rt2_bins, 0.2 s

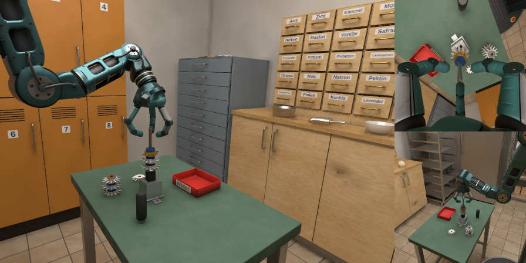R 420 -52 204, 0 -1 -100, -34 94 0, 44, tips 0 -31 136, 26 15 136, -26 15 136. Base. Camera 25 -658 391, 68 69 -23, 72 -69 4

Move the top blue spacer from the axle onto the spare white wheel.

0 128 128 104 128 128 128 178 128 128 128 128 128 128 128 128 128 128 128 128
